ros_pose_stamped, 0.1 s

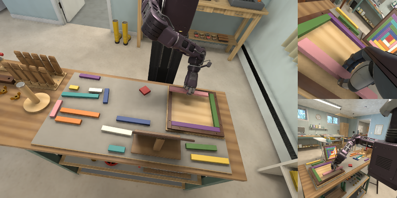R 428 119 68, -1 0 -100, 100 -5 -1, 18, tips 13 23 105, 20 54 105, 6 54 105, -8 35 47, -18 35 43. Base. Camera 957 -102 665, -59 1 -81, -11 99 9
pose: {position: {x: 0.4279, y: 0.1189, z: 0.0679}, orientation: {x: -0.725, y: -0.689, z: 0.003, w: 0.002}}
gripper: {position: 0.0184}
thumb: {thumb_x: 0.0127, thumb_y: 0.0229, thumb_z: 0.1046}
index: {index_x: 0.0200, index_y: 0.0537, index_z: 0.1055}
middle: {middle_x: 0.0055, middle_y: 0.0541, middle_z: 0.1049}
ring: {ring_x: -0.0081, ring_y: 0.0352, ring_z: 0.0471}
little: {little_x: -0.0184, little_y: 0.0351, little_z: 0.0429}
base: {forward: 0.0000, left: 0.0000, turn_left: 0.000}

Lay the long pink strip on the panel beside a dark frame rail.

pose: {position: {x: 0.4288, y: 0.1401, z: 0.0629}, orientation: {x: -0.724, y: -0.690, z: -0.001, w: 0.003}}
gripper: {position: 0.0040}
thumb: {thumb_x: 0.0145, thumb_y: 0.0414, thumb_z: 0.0989}
index: {index_x: 0.0184, index_y: 0.0432, index_z: 0.1019}
middle: {middle_x: 0.0050, middle_y: 0.0456, middle_z: 0.1014}
ring: {ring_x: -0.0082, ring_y: 0.0353, ring_z: 0.0468}
little: {little_x: -0.0182, little_y: 0.0351, little_z: 0.0430}
base: {forward: 0.0002, left: 0.0000, turn_left: 0.000}
